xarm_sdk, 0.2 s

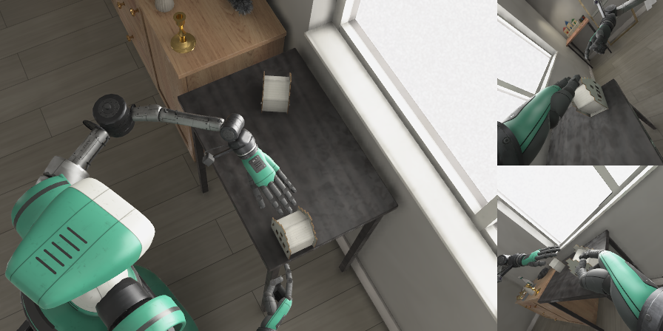R 411 -265 922, 28 96 -9, 96 -28 1, 0, tips 33 78 95, 29 110 121, 5 40 64, -10 38 59, -22 37 55. L 572 -75 944, 13 -18 -97, 8 98 -17, 29, tips 55 -104 74, 27 -143 98, 4 -153 102, -17 -145 97, -39 -121 88. Base. Camera 116 -503 2450, 28 31 -91, 76 -65 2
right.set_servo_cartesian([411.1, -264.7, 921.9, 174.7, -84.7, 79.0])
right.set_gripper_position(0)
right.move_thumb(32.6, 77.8, 94.7)
right.move_index(29.0, 109.6, 121.5)
right.move_middle(5.4, 40.3, 64.1)
right.move_ring(-10.0, 37.9, 58.9)
right.move_little(-22.2, 37.2, 54.7)
left.set_servo_cartesian([571.6, -74.7, 944.2, -170.1, 8.3, 176.6])
left.set_gripper_position(258)
left.move_thumb(55.4, -103.8, 74.2)
left.move_index(27.2, -142.9, 97.6)
left.move_middle(3.9, -153.1, 102.3)
left.move_ring(-17.4, -144.5, 97.2)
left.move_little(-39.2, -120.8, 88.1)
base.move(0.0, 0.0, 0.0)

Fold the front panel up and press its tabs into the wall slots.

right.set_servo_cartesian([404.8, -282.8, 927.6, 173.9, -84.7, 80.0])
right.move_thumb(32.7, 77.8, 94.8)
right.move_index(29.2, 110.2, 121.4)
right.move_middle(5.4, 40.3, 64.0)
right.move_ring(-10.1, 38.0, 58.9)
right.move_little(-22.0, 36.9, 55.2)
left.set_servo_cartesian([562.3, -36.7, 958.8, -170.1, 8.0, 176.5])
left.set_gripper_position(256)
left.move_thumb(54.9, -104.0, 74.3)
left.move_index(27.1, -143.2, 97.3)
left.move_middle(3.8, -153.2, 102.2)
left.move_ring(-17.5, -144.4, 97.4)
left.move_little(-39.7, -122.8, 84.9)
base.move(-0.1, 0.0, 0.0)
